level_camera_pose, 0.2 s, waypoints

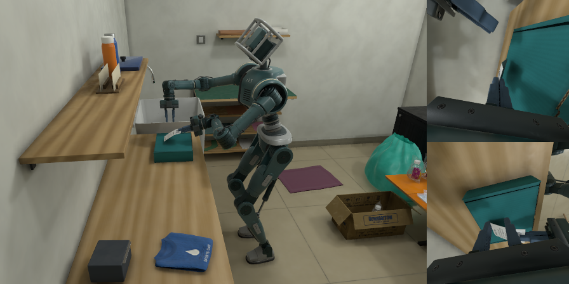R -260 705 1852, 3 94 -34, 100 0 10, 28. L -190 733 1755, -96 26 -9, 26 97 2, 0. Base. Camera 866, 0 42 91, 100 0 0
R435676713503594466600500510028 L452683689404526491526597502000 B500500500

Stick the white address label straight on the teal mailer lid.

R435677711503594466600500510028 L452685688404526491526596502000 B500501500
